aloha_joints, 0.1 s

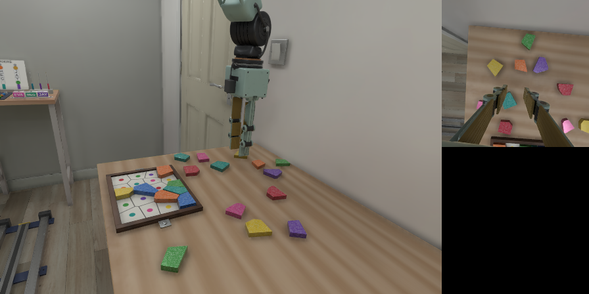R joints -21 53 82 -1 45 24, 883 318 83, 1 0 -100, -6 -100 0, 49. Torso joints 154. Camera 470 -277 356, 47 81 -37, 88 -48 7
[-0.359, 0.916, 1.440, -0.009, 0.778, 0.421, 0.28, 0.154]

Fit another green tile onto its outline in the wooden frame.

[-0.337, 0.961, 1.333, -0.036, 0.798, 0.478, 0.28, 0.154]
